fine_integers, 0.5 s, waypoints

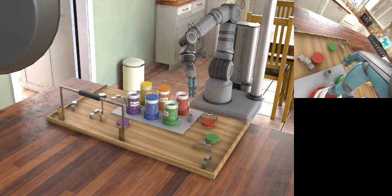R 364 -21 139, -1 1 -100, 86 50 0, 66, tips 13 0 104, 20 78 105, 5 79 105. Base. Camera 1581 474 705, -78 -46 -42, -51 86 2
36435,-2149,13943,-15590,-27165,-23,6615,1287,-33,10443,2033,7822,10534,535,7862,10486,0,0,0

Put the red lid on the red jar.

37771,6037,9680,-6993,-30615,65,6601,1294,-64,10442,2029,7843,10531,530,7883,10487,0,7,4
